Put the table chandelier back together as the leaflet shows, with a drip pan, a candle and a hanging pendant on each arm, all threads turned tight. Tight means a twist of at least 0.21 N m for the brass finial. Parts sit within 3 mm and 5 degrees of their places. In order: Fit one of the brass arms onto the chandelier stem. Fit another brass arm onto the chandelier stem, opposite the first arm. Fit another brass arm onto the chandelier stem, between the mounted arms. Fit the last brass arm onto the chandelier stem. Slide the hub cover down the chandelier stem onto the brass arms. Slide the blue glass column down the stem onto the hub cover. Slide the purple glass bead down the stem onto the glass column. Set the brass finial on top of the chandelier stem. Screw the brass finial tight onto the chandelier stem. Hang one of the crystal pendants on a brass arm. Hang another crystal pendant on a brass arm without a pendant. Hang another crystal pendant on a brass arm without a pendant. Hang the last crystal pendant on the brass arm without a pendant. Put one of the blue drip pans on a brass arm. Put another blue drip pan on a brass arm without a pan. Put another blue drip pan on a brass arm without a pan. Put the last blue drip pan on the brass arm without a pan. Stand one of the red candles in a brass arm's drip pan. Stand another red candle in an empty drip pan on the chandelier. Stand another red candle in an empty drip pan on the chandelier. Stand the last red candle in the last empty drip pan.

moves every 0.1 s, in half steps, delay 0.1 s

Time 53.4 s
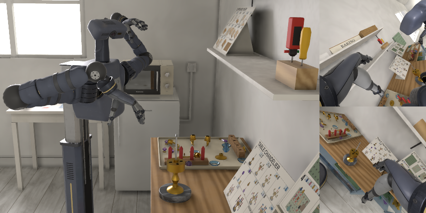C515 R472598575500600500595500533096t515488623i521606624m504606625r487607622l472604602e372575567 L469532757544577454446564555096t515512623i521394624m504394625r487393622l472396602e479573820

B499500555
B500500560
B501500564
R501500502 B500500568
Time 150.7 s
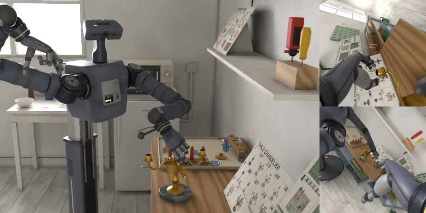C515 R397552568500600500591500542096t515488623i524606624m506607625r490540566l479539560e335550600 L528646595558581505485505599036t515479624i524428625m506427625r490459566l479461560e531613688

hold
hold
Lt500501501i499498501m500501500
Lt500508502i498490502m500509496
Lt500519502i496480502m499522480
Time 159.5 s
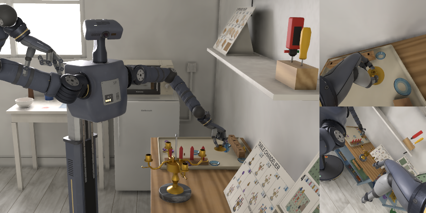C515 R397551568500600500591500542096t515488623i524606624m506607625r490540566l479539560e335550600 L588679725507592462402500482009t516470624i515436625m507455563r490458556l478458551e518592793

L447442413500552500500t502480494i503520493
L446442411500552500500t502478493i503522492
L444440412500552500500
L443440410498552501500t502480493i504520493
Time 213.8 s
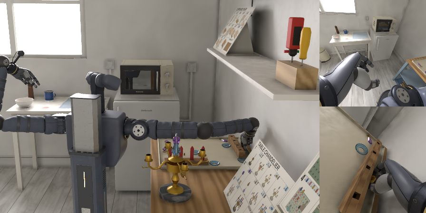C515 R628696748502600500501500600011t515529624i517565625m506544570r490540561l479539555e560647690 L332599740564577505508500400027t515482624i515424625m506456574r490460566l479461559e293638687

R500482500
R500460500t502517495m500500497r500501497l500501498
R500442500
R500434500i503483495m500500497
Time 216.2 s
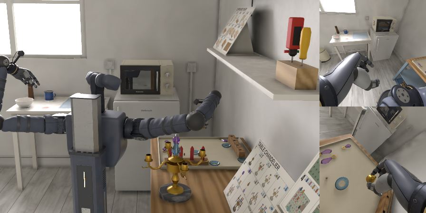C515 R565660753502600500473500596011t516529624i516566625m507545563r490542556l478542551e545624658 L332599740564577505508500400027t515482624i515424625m506456574r490460566l479461559e293638687

R387492510501484502500
R402492509500486500500
R424492508500490500500
R448494506501494502500
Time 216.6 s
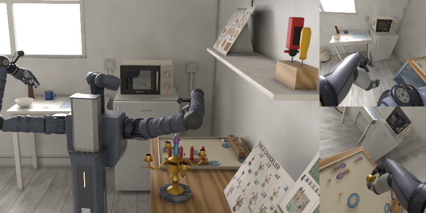C515 R540658755502600501462500593011t516529624i516566625m507545563r490542556l478542551e543622656 L332599740564577505508500400027t515482624i515424625m506456574r490460566l479461559e293638687

R475496505501496502500
R494498501
hold
hold
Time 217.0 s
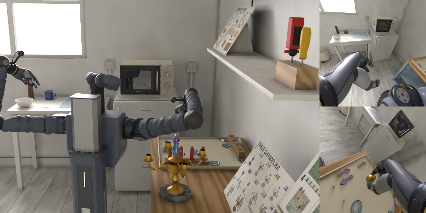C515 R533658756502600501459500591011t516529624i516566625m507545563r490542556l478542551e543622657 L332599740564577505508500400027t515482624i515424625m506456574r490460566l479461559e293638687

hold
R500494500 L500494500
R500486500e500484500 L500486500e500486500
R500476500e500470500 L500478500e498478501
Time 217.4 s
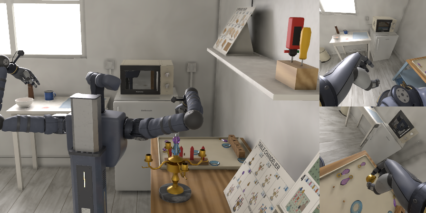C515 R533657756502600501459500591011t516529624i516566625m507545563r490542556l478542551e543622657 L332598740564577505508500400027t515482624i515424625m506456574r490460566l479461559e293638687

R500468500e500464500 L500470500e498470501
R498462501e498462501 L499462498e500462500
R500454500e499460503 L500454500e502456499
R502448499e501460502 L500448500e503448501
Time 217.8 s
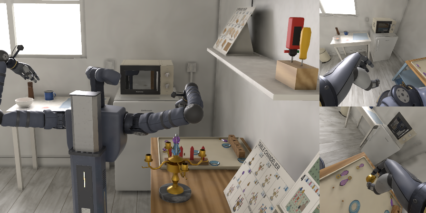C515 R533648756502600501459500591011t516529624i516566625m507545563r490542556l478542551e543613657 L332589740564577505508500400027t515482624i515424625m506456574r490460566l479461559e293628687

R500452500e501460502 L500454500e500454500
R498460501e501460502 L500460500e500462500
R498462501t500517495i502483494r500501500e500460500 L500462500e500462500
R500460500e500460500 L500460500e500460500
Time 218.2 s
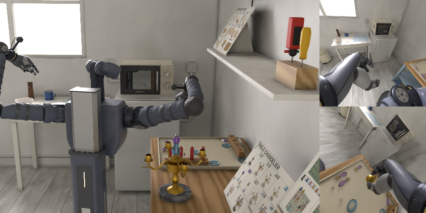C515 R533639756502600501459500591011t516529624i516566625m507545563r490542556l478542551e543606657 L332581740564577505508500400027t515482624i515424625m506456574r490460566l479461559e293620687

R502458499e500460500 L500458500e500460500
R500460500e500460500 L500460500e500462500
R500462500e500460500 L500464500e500464500
R500460500e500460500 L498462501e500462500
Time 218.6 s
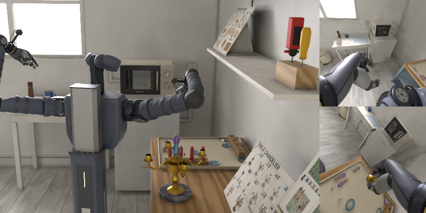C515 R533630756502600501459500591011t515529624i515566625m507545563r490543556l478542551e543597657 L332572740564577505508500400027t515482624i515424625m506456574r490460566l479461559e293611687

R500460500t502518494i503482494e500460500 L498460501e500460500
R500458500e501460502 L500458500e500458500
R500458500e500458500 L502460499e500460500
R500458500e500458500 L500458500e500460500
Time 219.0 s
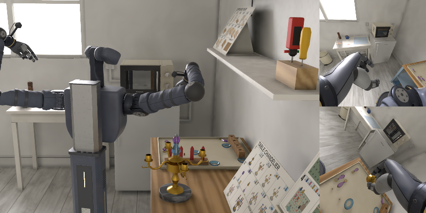C515 R533621756502600501459500591011t515529624i515566625m507545563r490543556l478542551e543588657 L332563740564577505508500400027t515482624i515424625m506456574r490460566l479461559e293603687

R500458500e500458500 L499458498e500458500
R500460500t501519494i503481494e500458500 L499460498e500460500
R500460500e500458500 L500462500e500462500
R500456500e500458500 L500458500e500458500
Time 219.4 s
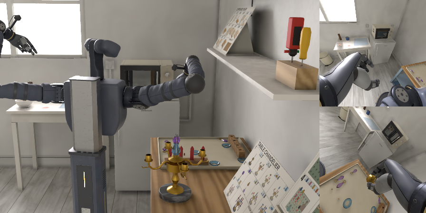C515 R533612756502600501459500591011t515529624i515566625m507545563r490543556l478542551e543579657 L332554740564577505508500400027t515482624i515424625m506456574r490460566l479461559e293593687

R500456500e500458500 L500456500e500458500
R500458500e500458500 L500458500e500458500
R500460500e500460500 L500460500e500460500
R500460500t502518495i503482494e500460500 L500462500e500462500
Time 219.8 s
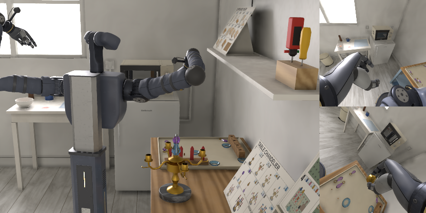C515 R534603756502600501459500591011t515529624i515566625m507545563r490543556l478542551e543569657 L332544740564577505508500400027t515482624i515424625m506456574r490460566l479461559e293584687

R499460498e500460500 L500460500e500460500
R499458498e500458500 L500460500e500460500
R500462500e500458500 L500464500e498464501
R500470500t501517495i503483495e500460500 L500470500e498470501
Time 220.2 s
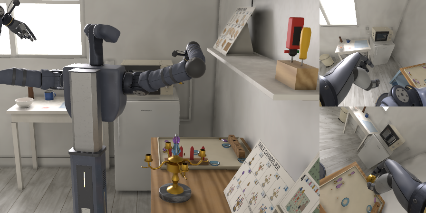C515 R533593756502600501459500591011t515529624i515566625m507545563r490543556l478542551e543558657 L332535740564577505508500400027t515482624i515424625m506456574r490460566l479461559e293573687

R498480501e499472498 L498478501
R500488500t501516495e500488500 L498488501
Ri502484495e500498500 L500496500
hold
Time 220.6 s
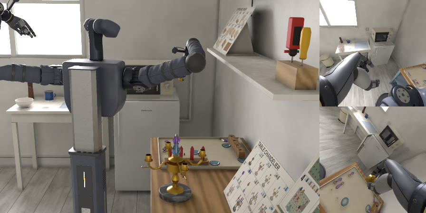C515 R533590756502600501459500591011t515529624i515566625m507545563r490543556l478542551e543554657 L332532740564577505508500400027t515482624i515424625m506456574r490460566l479461559e293571687

hold
hold
hold
B500500496
B500500490
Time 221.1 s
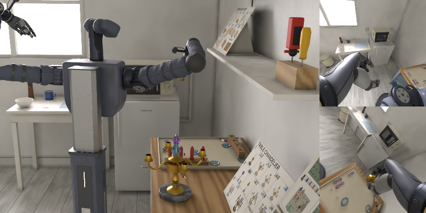C515 R533590756502600501459500591011t515529624i515566625m507545563r490543556l478542551e543554657 L332532740564577505508500400027t515482624i515424625m506456574r490460566l479461559e293570687

B500500481
R500500500 B500500473
B500500465
B500500458
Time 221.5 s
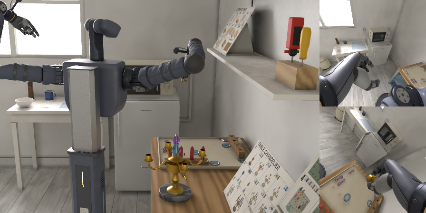C515 R537590748502600501465500594011t515529624i515566625m507545563r490543556l478542551e541554650 L335532746564577501501500400027t515482624i515424625m506456574r490460566l479461559e293570694

R501498497 B500500451
B500500445
L501500502 B500500440
B500500434
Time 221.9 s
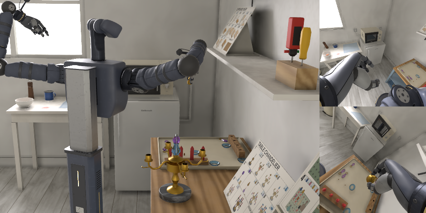C515 R545590726502600500483500599011t515529624i515566625m507545563r490543556l478542551e530554627 L346532761564577490483500401027t515482624i515424625m506456574r490460566l479461559e295570719

B500500430
B500500426
B500500423
B500500420
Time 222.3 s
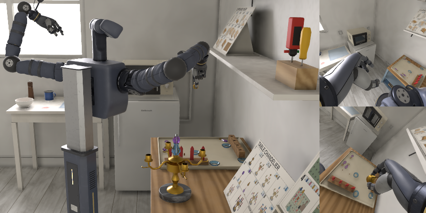C515 R549590697502600500505500600011t515529624i515566625m507545563r490543556l478542551e512554604 L363532776559577475462500408027t515482624i515424625m506456574r490460566l479461559e304570746

B500500419
R499500498 B500500419
B500500419
B500500419
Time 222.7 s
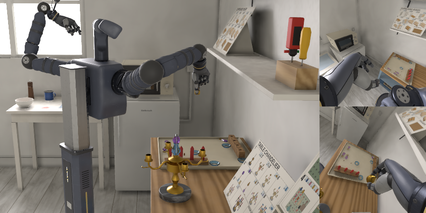C515 R547590668502600500527500596011t515529624i515566625m507545563r490543556l478542551e494554588 L382532786553577463442500418027t515482624i515424625m506456574r490460566l479461559e316570767

R500498500 B500500421
B500500424
B500500427
B500500431
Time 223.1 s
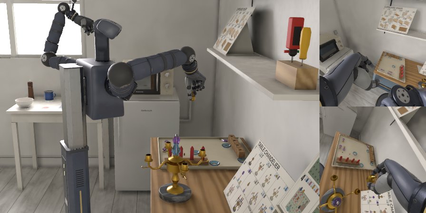C515 R537590638502600499549500587011t515529624i515566625m507545563r490543556l478542551e466554574 L405532792542577452425500434027t515482624i515424625m506456574r490460566l479461559e337570789

B500500436
B500500441
R501500502 B500500447
B500500454
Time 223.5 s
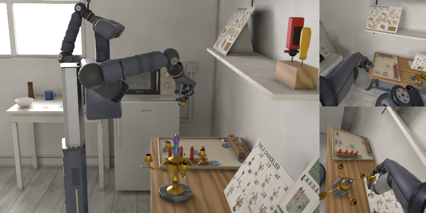C515 R525590617502600499565500576011t515529624i515566625m507545563r490543556l478542551e441554567 L425532793532577444413500450027t515482624i515424625m506456574r490460566l479461559e358570804

B500500462
L497500499 B500500469
B500500476
B500500484
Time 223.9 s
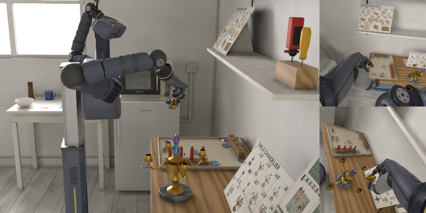C515 R515590605501600499574500568011t515529624i515566625m507545563r490543556l478542551e424554565 L436532791525577441408500461027t515482624i515424625m506456574r490460566l479461559e374570811

R501498502 B500500492
hold
hold
hold
R504512511500492500500
